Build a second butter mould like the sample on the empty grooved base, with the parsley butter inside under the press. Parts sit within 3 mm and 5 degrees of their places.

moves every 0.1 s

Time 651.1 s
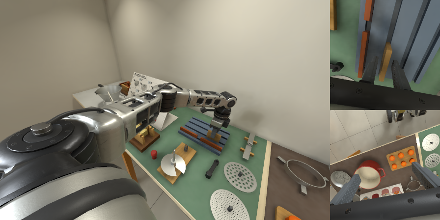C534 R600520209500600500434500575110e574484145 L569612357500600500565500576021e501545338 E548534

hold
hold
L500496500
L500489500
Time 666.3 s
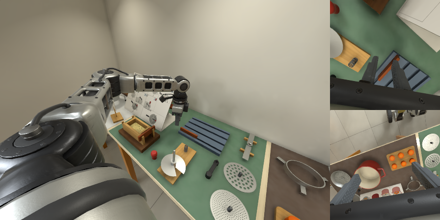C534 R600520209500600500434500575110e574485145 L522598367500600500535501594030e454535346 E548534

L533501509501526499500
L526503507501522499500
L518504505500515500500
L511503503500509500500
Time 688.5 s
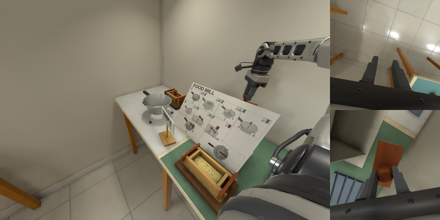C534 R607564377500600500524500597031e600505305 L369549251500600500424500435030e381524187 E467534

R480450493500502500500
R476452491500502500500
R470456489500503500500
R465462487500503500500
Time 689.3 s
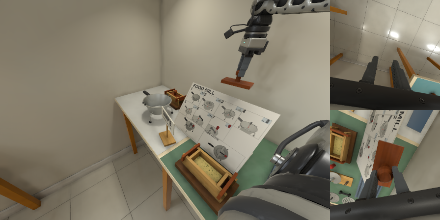C534 R578533366500600501532499595031e593486296 L369549251500600500424500435030e381524187 E467534

R450500481499504500500
R450505481499504501500e494494498
R451513482500504501500e499501503
R453520483500504501500e497501505
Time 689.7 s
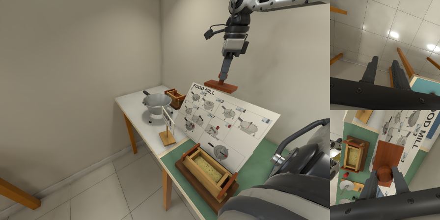C534 R557535358501600500538499593031e590483294 L369549251500600500424500435030e381524187 E467534

R457528484500504501500e498505510
R461534486500503501500e497507513
R468542489500503501500
R475547491
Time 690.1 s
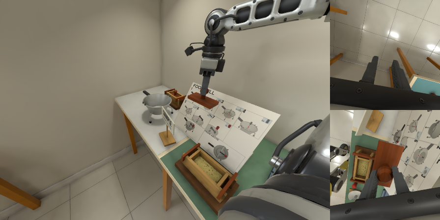C534 R540549352500600500542500591031e588484299 L369549251500600500424500435030e381524187 E467534

R482550494500501500500
R488552496500501500500
R493550498
R497546499
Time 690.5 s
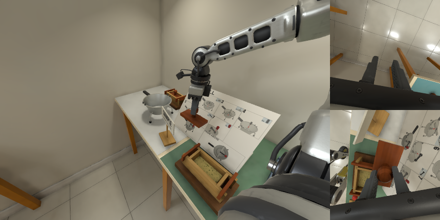C534 R534571350501600500544500590031e584487306 L369549251500600500424500435030e381524187 E467534

R499535500
R500524500
R500512500
hold
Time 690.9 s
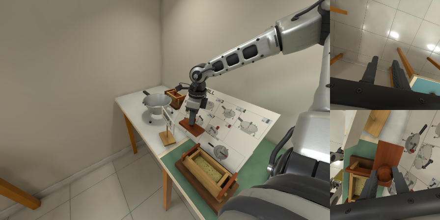C534 R534582350500600500544500590031e582490311 L369549251500600500424500435030e381524187 E467534

hold
hold
hold
R500500500 B497500500
B486500501
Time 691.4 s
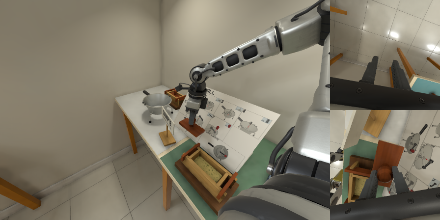C534 R534582350500600500544500590031e582490311 L369549251500600500424500435030e381524187 E467534

B471500502
B457500502
B447500503
B443500503
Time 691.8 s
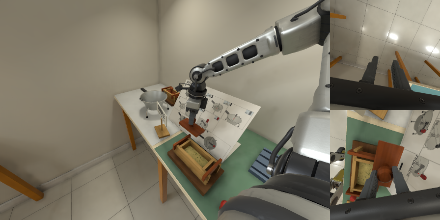C534 R534582350500600500544500590031e580490313 L369549251500600500424500435030e379524190 E467534

B445500504
B452500503
B463500502
B478500501
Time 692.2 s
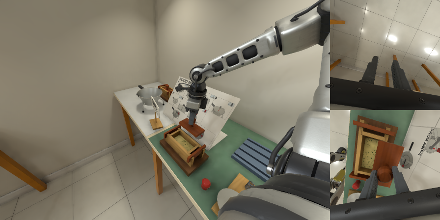C534 R534582350500600501544499590031e581491312 L369549251500600500424500435030e380525189 E467534

hold
hold
hold
hold
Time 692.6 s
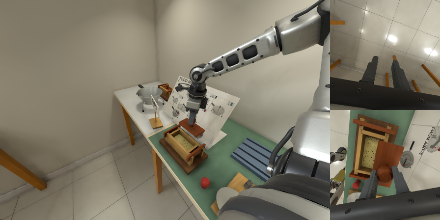C534 R534582350500600500544500590031e582490310 L369549251500600500424500435030e381524187 E467534

hold
hold
R500500500
hold
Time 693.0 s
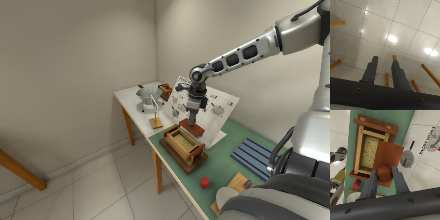C534 R534582350500600500544500590031e582490311 L369549251500600500424500435030e381524187 E467534

hold
hold
R495503497
R490507492
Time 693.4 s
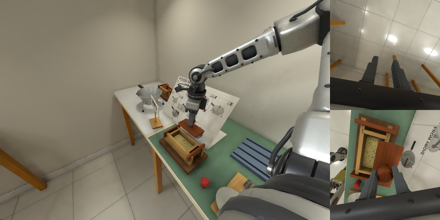C534 R533583349500600500544500590031e581490311 L369549251500600500424500435030e381524187 E467534

R484511488
R481514485e489502509
R483513487e494507509
R487509490500500501500e496506507
